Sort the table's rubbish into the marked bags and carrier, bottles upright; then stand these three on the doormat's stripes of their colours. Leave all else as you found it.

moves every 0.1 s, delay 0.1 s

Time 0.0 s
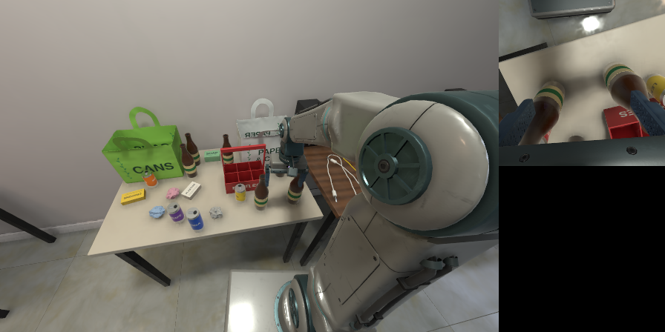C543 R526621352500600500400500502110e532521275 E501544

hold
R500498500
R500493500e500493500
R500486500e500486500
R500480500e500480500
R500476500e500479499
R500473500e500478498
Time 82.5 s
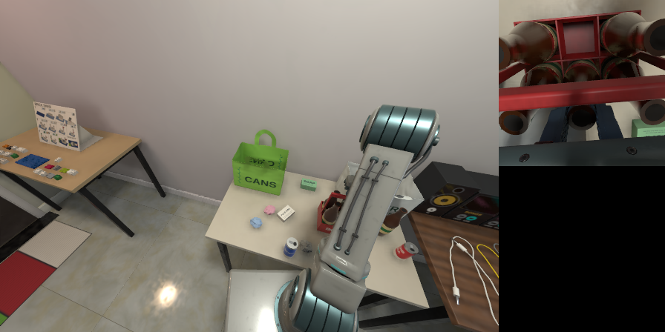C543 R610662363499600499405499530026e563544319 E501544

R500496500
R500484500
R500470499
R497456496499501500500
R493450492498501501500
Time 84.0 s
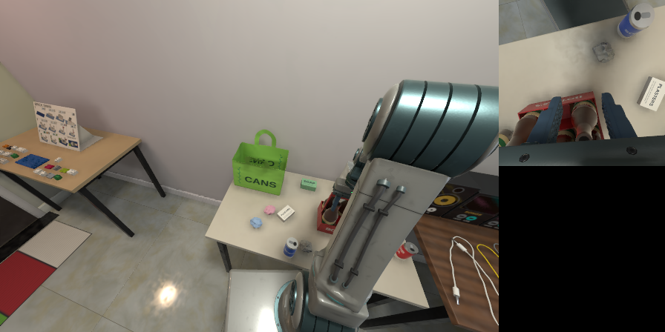C543 R576643333490597479410500543067e543526294 E501544

R451528485493504504500
R452527485493504503500
R452527484494505504500
R453526485494505504500
R460522487495504503500
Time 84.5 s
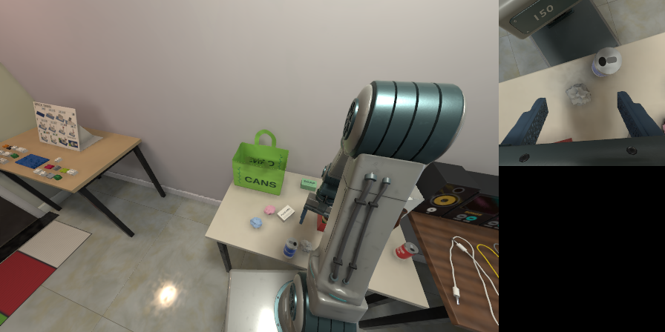C543 R551658325482593469414500550079e540529303 E501544

R469516491496503502500e491507516
R483509495
R494503498
R500500500
hold
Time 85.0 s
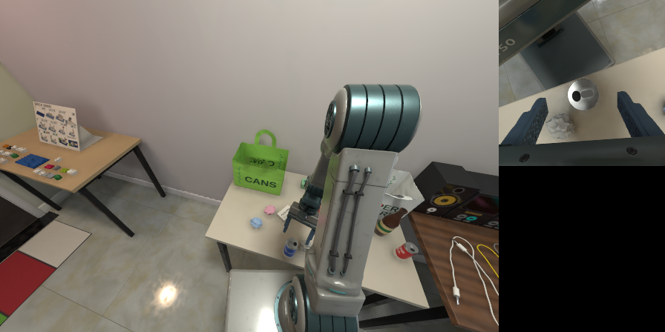C543 R540663322479591466415500553079e537531307 E501544

R500502500
R499514499
R497526497
R496534495
R496535494
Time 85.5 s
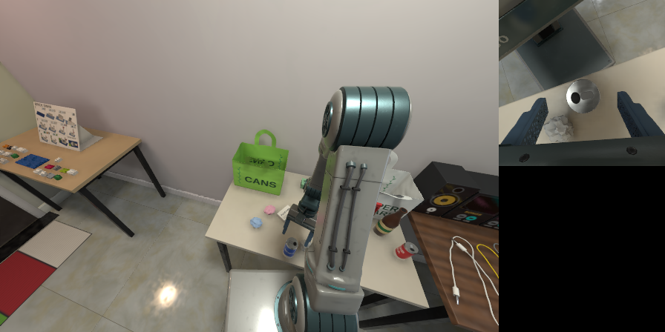C543 R539670321479591466415500553079e539536315 E501544

R497531494
R497524496500500501462
R498515497
R499507499
hold
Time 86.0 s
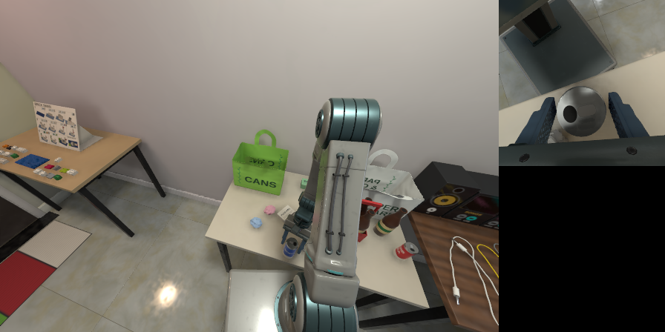C543 R538683319478591465415500553045e542543325 E501544

hold
hold
hold
R502487505
R503472511500501500500
R502460522500505500500
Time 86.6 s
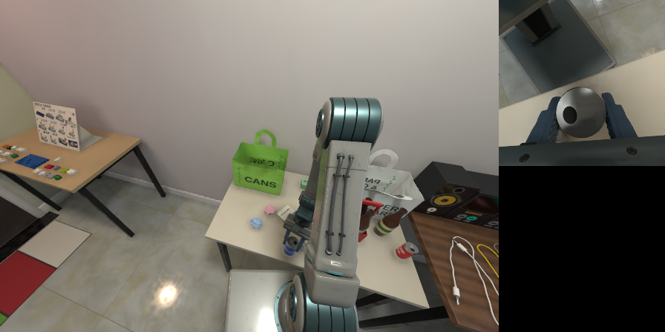C543 R538678321478591466416499554045e540539321 E501544

R501458531500510500500
R500458540500513500500
R500459543500513500500
R499461545500512500500
R499462547500512500500
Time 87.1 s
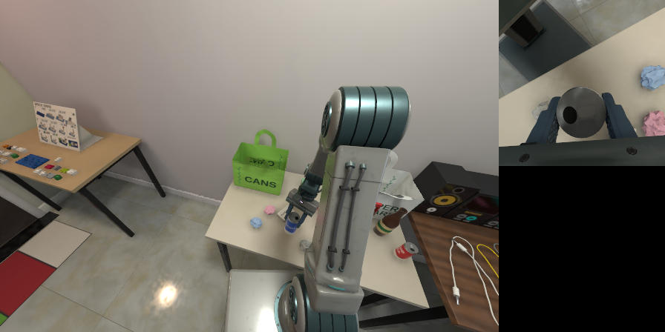C543 R539656340472591471428500569045e537532309 E501544

R498464548500513500500
R497466549500513500500
R497469551500514500500
R497471552500514500500
R497472553500514501500
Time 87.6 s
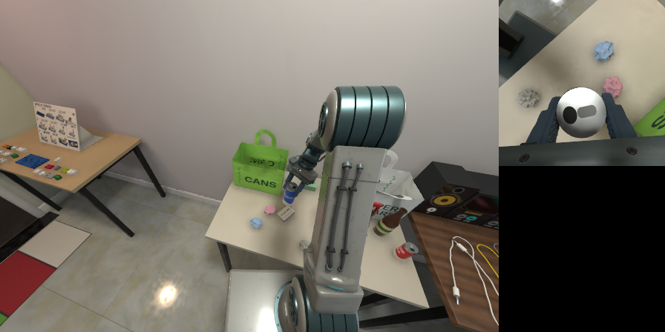C543 R537639366466591478446500584045e536533312 E501544

R496473553501513501500
R495474554501513500500
R492475554500513500500
R487477554500514500500
R482481554501515500500
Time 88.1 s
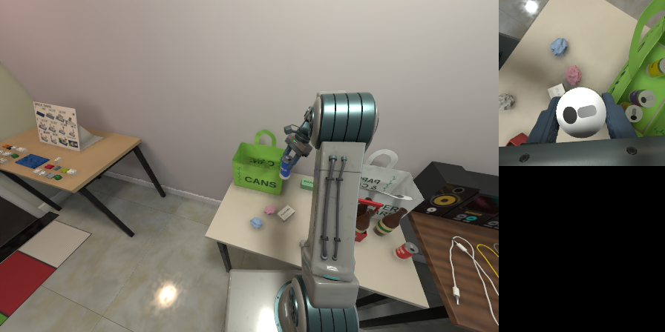C543 R534626393461591486467500594045e535540322 E501544

R474487551501516500500
R467492549500516500500
R460499545500515500500
R456504541501515500500
R453509535501515500500
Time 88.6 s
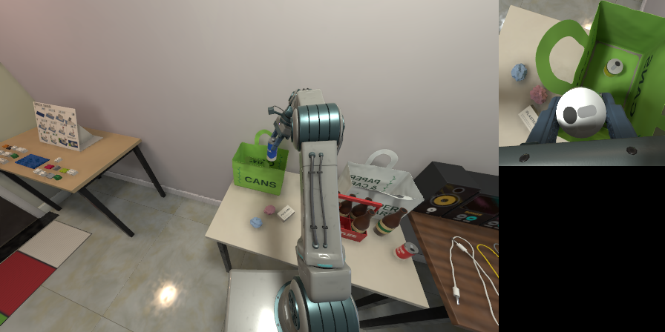C543 R517622417459591497493500600045e529551334 E501544

R451514530501514500500
R452521528501514500500
R454527526501515500500
R460535523501514500500
R465543519500511500500
